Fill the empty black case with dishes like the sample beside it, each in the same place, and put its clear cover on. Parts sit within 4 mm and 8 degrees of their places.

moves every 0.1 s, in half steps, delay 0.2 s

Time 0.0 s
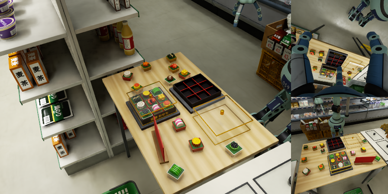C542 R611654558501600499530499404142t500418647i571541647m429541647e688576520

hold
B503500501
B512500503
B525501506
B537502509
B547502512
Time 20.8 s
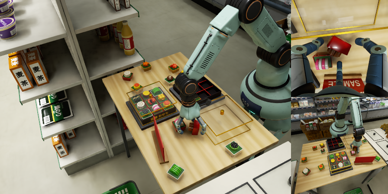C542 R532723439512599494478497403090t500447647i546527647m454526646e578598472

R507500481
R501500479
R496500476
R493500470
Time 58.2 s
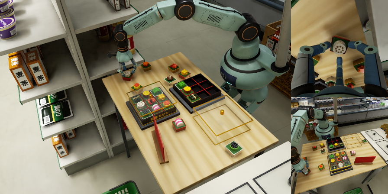C542 R450720551500600501557500582051t500466646i529517646m471517647e534629554

hold
hold
R500504500t500511500i491494500m510494500
R500508500498502499500
Rt500511500i490494500m510494500
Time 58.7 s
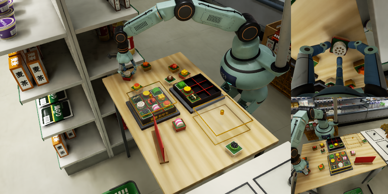C542 R450721551500600501557500582051t500466646i529517646m471517647e533630554

R499502502500500500500t500502499i497499499m503498498
Rt500504497i494497497m507496496
Rt500508496i490494495m511494494
hold
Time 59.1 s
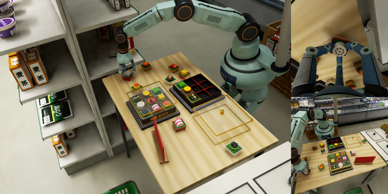C542 R450722551500600500558500582035t500475647i522513647m478513647e533630554

R500498500
R501486498m510495496
R504470498i490495496
R518446490
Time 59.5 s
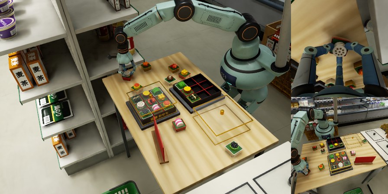C542 R450722551500600500558500582033t500476646i522512646m479512646e533630554

R534430479500498500500
R557430465500494500500
R574444457500490500500
R583456450500486500500
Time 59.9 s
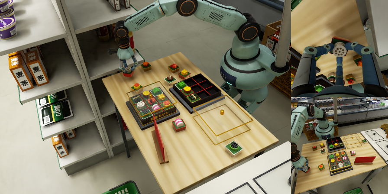C542 R454712549500600500557500582033t500476646i522512646m479512646e537622553

R587464448501482498500
R588472446499478497500
R591476446499476497500
R593482445501476498500
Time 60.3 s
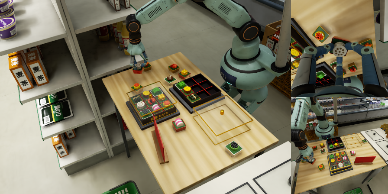C542 R471701539499600500549500587033t500476646i522512646m479512646e552604549

R592486444501476498500
R592488444498476499500
R591490446498476499500
R591492446499476497500
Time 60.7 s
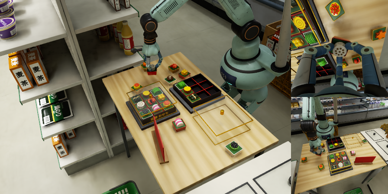C542 R491697527499600501532500595033t500476646i522512646m479512646e566592546

R593494442501474498500
R592498444501476498500
R593500445498476499500
R592502444498476499500m509494497
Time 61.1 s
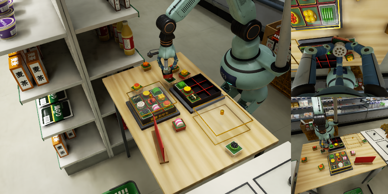C542 R511695515499600501514500599033t500476646i522512646m479512646e579585545

R593504442499476497500
R592508444499478497500
R592510444498478499500
R584516449498482499500
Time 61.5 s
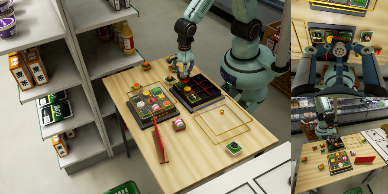C542 R529695505499600500498500600033t500476646i522512646m478512646e589581545

R574522454499488497500
R547526470499492497500
R521526485498494499500
R505514496
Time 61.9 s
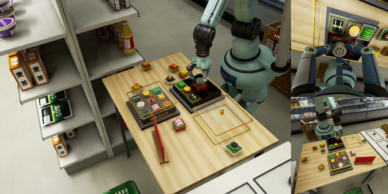C542 R550699493499600500483499598033t500476646i522512646m478512646e593580544

R501504498
R500500500
hold
R499502502
